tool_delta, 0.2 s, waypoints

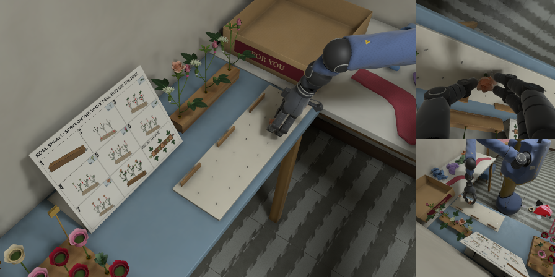R 225 1133 964, -35 93 9, -30 -2 -95, 31, tips 0 -28 176, 15 25 178, -15 26 178. Base. Camera 1183, 0 78 62, 100 0 0

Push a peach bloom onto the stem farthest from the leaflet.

R500500500500500500484t500503499i500497500m500497500 B500500500
